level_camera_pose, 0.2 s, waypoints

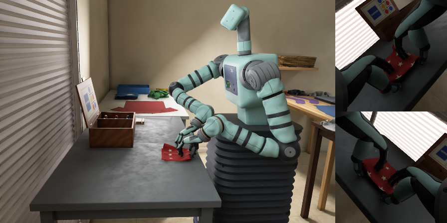R 97 462 1175, -5 97 -23, -96 -11 -27, 37, tips 13 14 104, 18 64 105, 3 64 105. L 103 463 1107, -8 97 22, 99 11 -11, 37, tips 12 -15 104, 18 -64 105, 3 -64 105. Base. Camera 478, 1 24 97, 100 -3 0
R524616544495597477404489473037t500500500i500500500m500500500 L526616527492597522599511489037t500500500i500500500m500500500 B500500500

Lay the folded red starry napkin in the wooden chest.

Rt500501500
